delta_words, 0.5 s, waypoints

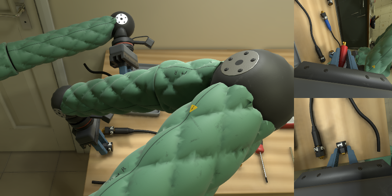R -131 699 525, 36 93 -1, 4 -2 -100, 26. L -53 537 621, 12 54 -83, -37 -75 -55, 20. Camera 1545, 1 68 73, 100 -1 0

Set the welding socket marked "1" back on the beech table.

R left 1 down 3 tipaway 0 close 9 L right 0 tipaway 0 close 20
